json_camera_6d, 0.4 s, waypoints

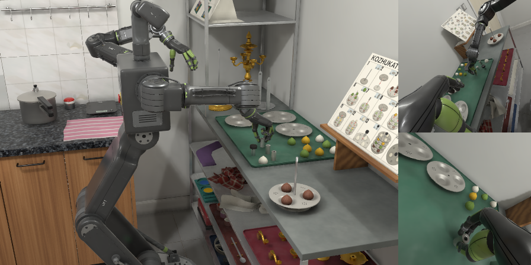R 276 30 1948, 5 93 37, 98 -13 18, 11, tips 15 34 124, 24 59 125, 6 62 125, -10 40 61, -21 40 55. L -79 -295 2045, 15 95 29, -85 -3 53, 96, tips 15 12 123, 21 -106 124, 4 -106 125, -13 -107 122, -28 -104 102. Base. Camera 800, -1 -93 -37
{"right": {"position": [0.276, 0.030, 1.948], "rotation": [-0.211, -0.356, 0.910, 0.976, -0.128, 0.176], "gripper": 0.011, "thumb": [0.015, 0.034, 0.124], "index": [0.024, 0.059, 0.125], "middle": [0.006, 0.062, 0.125], "ring": [-0.010, 0.040, 0.061], "little": [-0.021, 0.040, 0.055]}, "left": {"position": [-0.079, -0.295, 2.045], "rotation": [-0.505, 0.323, -0.800, -0.850, -0.026, 0.525], "gripper": 0.096, "thumb": [0.015, 0.012, 0.123], "index": [0.021, -0.106, 0.124], "middle": [0.004, -0.106, 0.125], "ring": [-0.013, -0.107, 0.122], "little": [-0.028, -0.104, 0.102]}, "base": [0.000, 0.000, 0.000]}

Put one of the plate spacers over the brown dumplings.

{"right": {"position": [0.279, -0.007, 1.888], "rotation": [-0.124, -0.361, 0.924, 0.991, -0.095, 0.095], "gripper": 0.000, "thumb": [0.016, 0.042, 0.122], "index": [0.023, 0.055, 0.124], "middle": [0.006, 0.057, 0.123], "ring": [-0.010, 0.041, 0.057], "little": [-0.021, 0.040, 0.052]}, "left": {"position": [-0.079, -0.295, 2.045], "rotation": [-0.505, 0.324, -0.800, -0.850, -0.026, 0.526], "gripper": 0.096, "thumb": [0.015, 0.012, 0.123], "index": [0.021, -0.106, 0.124], "middle": [0.004, -0.106, 0.125], "ring": [-0.013, -0.107, 0.122], "little": [-0.028, -0.104, 0.102]}, "base": [0.000, 0.000, 0.000]}
